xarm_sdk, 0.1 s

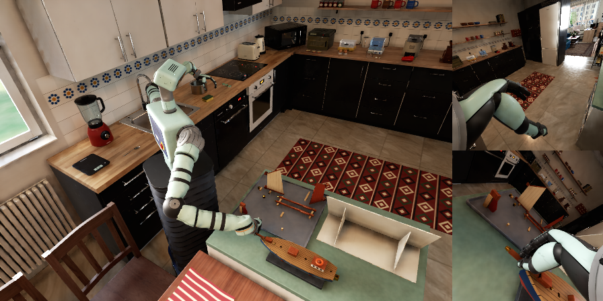R 135 -555 107, 5 2 -100, 92 38 6, 2, tips 13 31 105, 20 45 106, 7 46 105. L 401 402 437, 0 -57 -82, -100 0 0, 62, tips 13 -2 105, 20 -77 106, 5 -77 106. Base. Camera -304 -1223 1164, 35 73 -58, 88 -48 -7
right.set_servo_cartesian([135.2, -555.0, 106.9, 176.8, 0.1, 112.4])
right.set_gripper_position(17)
right.move_thumb(13.0, 31.3, 104.7)
right.move_index(19.7, 45.0, 105.9)
right.move_middle(7.4, 46.0, 105.4)
left.set_servo_cartesian([400.9, 401.8, 437.0, -179.7, -34.8, -90.4])
left.set_gripper_position(656)
left.move_thumb(12.9, -2.0, 104.6)
left.move_index(19.6, -76.9, 105.7)
left.move_middle(5.1, -76.8, 105.5)
base.move(0.0, 0.0, 0.0)

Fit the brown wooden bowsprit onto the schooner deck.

right.set_servo_cartesian([136.5, -556.3, 106.8, 176.8, 0.2, 112.4])
right.set_gripper_position(0)
right.move_thumb(14.4, 49.8, 97.1)
right.move_index(17.5, 34.5, 101.5)
right.move_middle(5.1, 36.4, 100.6)
left.set_servo_cartesian([400.7, 402.0, 437.0, -179.7, -34.8, -90.3])
left.set_gripper_position(659)
left.move_thumb(13.0, -1.5, 105.0)
left.move_index(19.5, -77.0, 105.7)
left.move_middle(5.0, -76.9, 105.5)
